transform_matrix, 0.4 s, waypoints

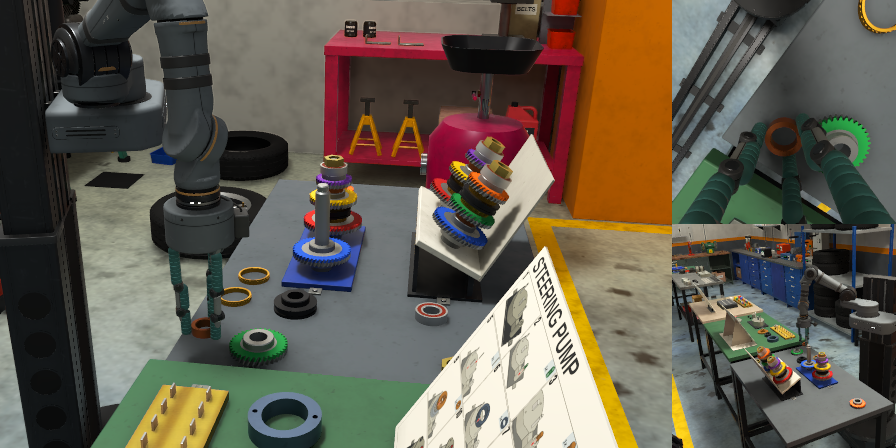R 215 -427 13, 0 -1 -100, 45 89 -1, 40. Base. Camera 216 -1430 583, 18 91 -38, 98 -19 2
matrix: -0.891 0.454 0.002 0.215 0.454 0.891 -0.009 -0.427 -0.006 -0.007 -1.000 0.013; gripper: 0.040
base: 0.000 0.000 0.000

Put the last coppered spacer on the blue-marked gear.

matrix: -0.891 0.455 -0.002 0.309 0.455 0.891 -0.002 -0.322 0.001 -0.003 -1.000 0.097; gripper: 0.035
